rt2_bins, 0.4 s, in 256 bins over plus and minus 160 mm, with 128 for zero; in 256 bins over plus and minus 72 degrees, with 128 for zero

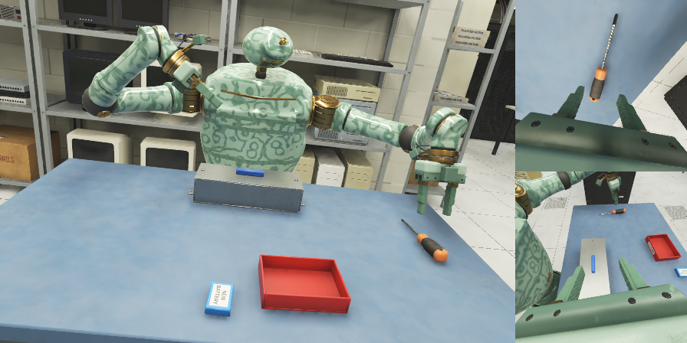R 454 -110 280, 4 80 -61, 98 8 18, 63. L 578 464 98, 26 3 -97, -12 99 0, 60. Base. Camera 1380 -23 463, -93 4 -36, 0 99 12

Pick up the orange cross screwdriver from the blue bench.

0 129 129 132 132 131 122 110 128 128 128 128 128 128 116 128 128 128
